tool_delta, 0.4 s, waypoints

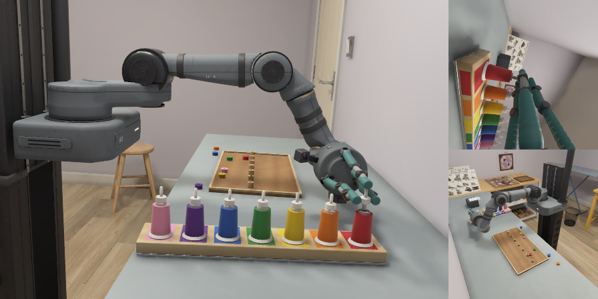R 251 220 687, -1 0 -100, 86 -51 -1, 21. Base. Camera 335, 1 22 98, 100 -5 0

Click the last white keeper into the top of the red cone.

R505497500500500500479 B500501500
